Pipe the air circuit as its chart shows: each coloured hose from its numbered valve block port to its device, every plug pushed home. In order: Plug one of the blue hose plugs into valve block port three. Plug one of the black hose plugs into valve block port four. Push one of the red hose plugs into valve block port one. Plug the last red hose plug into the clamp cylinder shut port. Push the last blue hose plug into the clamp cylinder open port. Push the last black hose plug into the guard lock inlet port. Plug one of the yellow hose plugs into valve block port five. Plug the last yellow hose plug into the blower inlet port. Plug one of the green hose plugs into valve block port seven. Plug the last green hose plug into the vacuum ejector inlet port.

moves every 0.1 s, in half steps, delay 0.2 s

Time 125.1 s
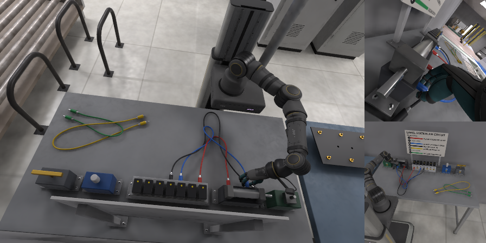C558 R591693297498599483401501515021t511523605i520556605m504557605e635649381

R499486532
R499490522
R499494513
hold
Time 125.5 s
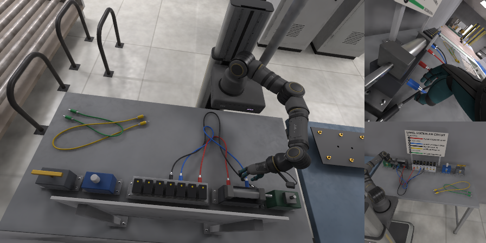C558 R591691303498599483401501514029t512519605i520560605m505560605e639649385

R498496506
hold
R498498504
hold
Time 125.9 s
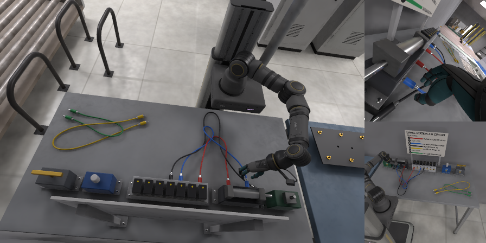C558 R591690304498599483401501515029t512519605i520560605m505560605e640648386

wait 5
R497498501
hold
hold
hold
R497502497500498500500t500503500i500498500m500498500
R497504492t500504499i500499500m500499500
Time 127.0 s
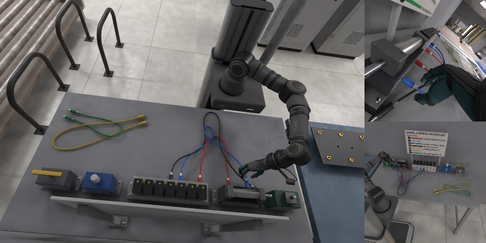C558 R591690304498599483401501515029t512519605i520560605m505560605e640648386

R496508483502494501500t501510498i500496499m500497499
R495510476504492500500t500501500i500499500m500500501
R495512472504492500500t501506499i500497500m500497500
R494514469504492500500t500497501i500500501m500499501
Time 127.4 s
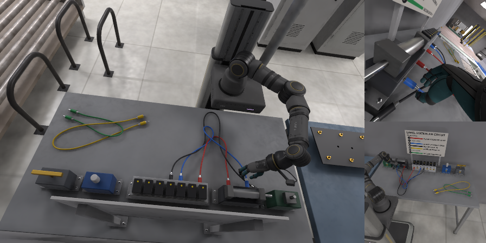C558 R591691302498599484401500512020t513525604i520557605m505558605e639649385

R496512474504492500500t500503500i500499500m500498500
R495508481t499496501
hold
R498500495
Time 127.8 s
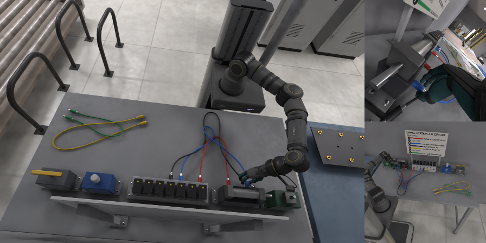C558 R591693298499599487400500508019t513525604i520556605m505556605e635649382

R499500497
hold
Rm500501500
hold
Rt500504500i500498500m500497500
Rt500506500i500496500m500495500
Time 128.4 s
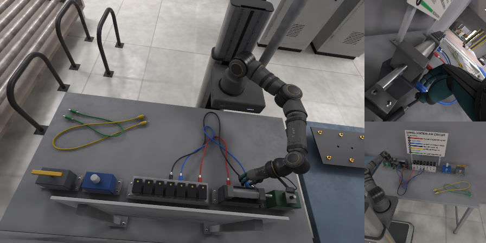C558 R591693297499599487400500508022t512522605i520556605m505557605e634649381

Rm500495500
Rt500505500i500496500m500495500
Rt500500499i500496501m500499500
Rt500502499i500501500m500499499
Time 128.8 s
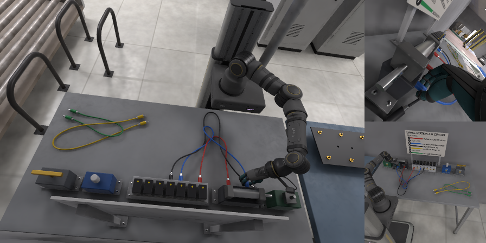C558 R591693297499599487400500508013t512526605i520553605m505552606e634649381

Rt501513496i499496498m500494497
Rt503524491i498491496m499489495
Rt504529486i498487494m499486493
Rt504528487i498487495m499486493
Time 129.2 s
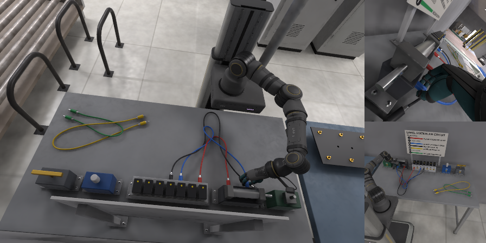C558 R591693297499599487400500508011t512528604i520552605m506552605e634649381

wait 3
R496498498
R498498495
R499500493
R500500489
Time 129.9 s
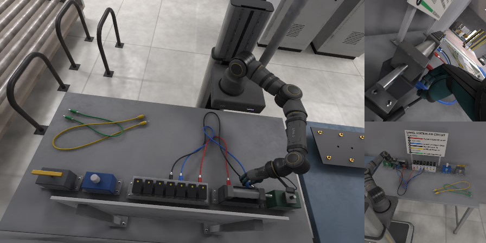C558 R591693297499599487400500508009t512529604i520551605m506551605e634649381

R504500486
R504500485
R507502483
R506502485
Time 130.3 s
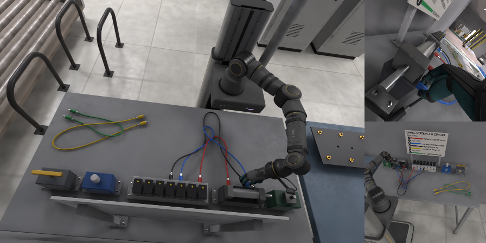C558 R591693297499599487400500508009t511530604i519552605m506552605e633650380

R506500485
R501500487
R498500488
Rt506525488i498486494m499485493
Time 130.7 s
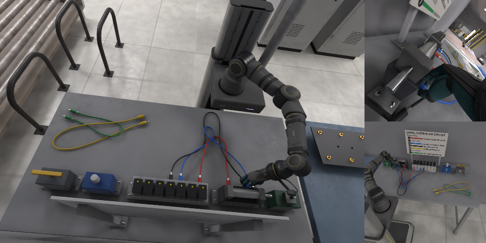C558 R591693296499599487400500508009t511530604i519552605m506552605e632650379

R498500488
R501500487
hold
hold
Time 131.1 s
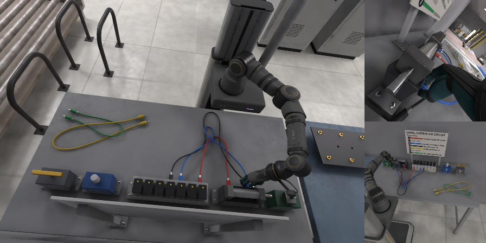C558 R591693295499599487400500508009t511530604i518552605m507551605e631650379

hold
R501500494
R500500500
R498500504t508526488m497485492
R499500506
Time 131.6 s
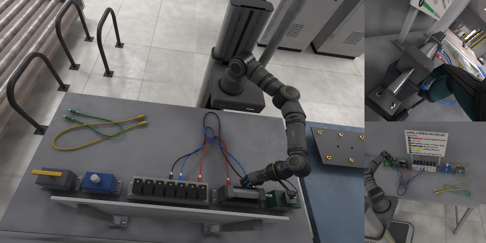C558 R591693295499599487400500508009t511530604i518552604m508551605e632650379

R499500506
hold
hold
R498498504
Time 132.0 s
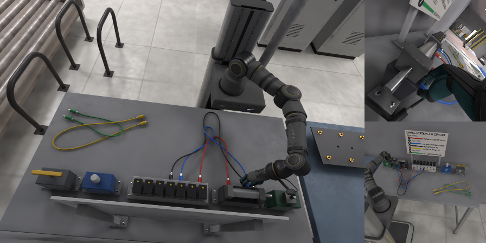C558 R591693296499599487400500508009t513530604i519552605m507551605e633649380

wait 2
Rt503514495i500493498m498492496
Rt499500500i500499500m500499500
R497500501t500499500i500501500m500501500
Rt500499500i499502500m501502500
Rt500499500i499502500
Rt500498500i500503500m500502500
Rt500491500i500507500m500507500
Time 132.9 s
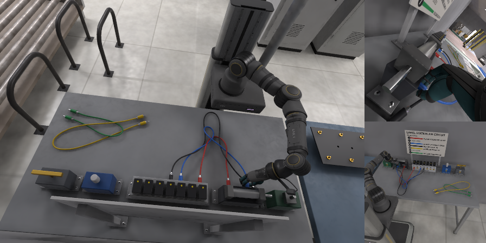C558 R591693296499599487400500508014t513527604i519554605m508554606e633649380

Ri501506500m499506500
Rt500494500i501503500
Rm498501499
hold
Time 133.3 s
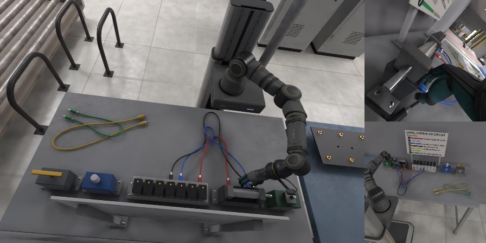C558 R591693296499599487400500508028t513519604i519560605m507560606e633649380

Rm499500500
hold
R498498504
R500494511
R500490520
R502486531
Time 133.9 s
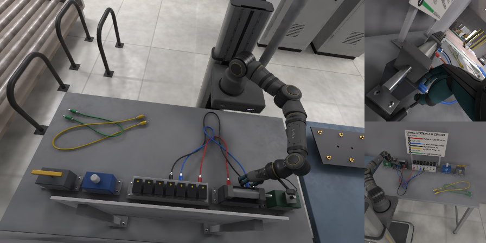C558 R591693297499599487400500508029t512519604i520560605m505560605e633649380

R501484538e532492531
R502484536e529498528
R500488526
R499492517
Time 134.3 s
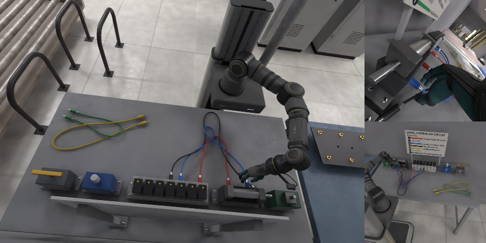C558 R591691302499599487400500507029t512519604i520560605m505560605e638648385

R498494510
R499496508
hold
hold
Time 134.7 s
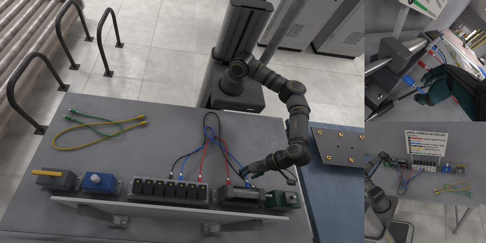C558 R592690304499599487400500507029t512519604i520560605m505560605e640648386

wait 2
R499490502t500494500i500506500m500506500
R498482504500498500500t500489500i500512500m500512500
R499470506500494500500t500484500i500516500m500516500
R501462507501488498500t500482500i500517500m500517500
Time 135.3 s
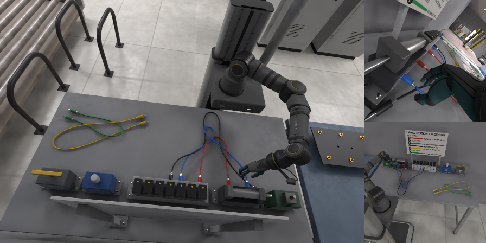C558 R592689304499599487400500508035t512516604i520563605m505563605e640647387

R504464511501478498500t500486500i500510500m500513500
R508472512503468499500i500507500
R512482514502460501500
R513488514502454501500
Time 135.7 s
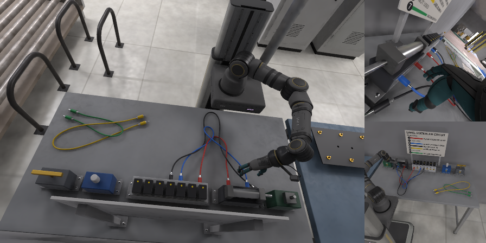C558 R592684306501599487400501500073t512496605i520581605m505582606e642643390

R513492514502452501500
R513492516502452501500e521472542
R513492516504452502500e518472540
R513492514504450502500
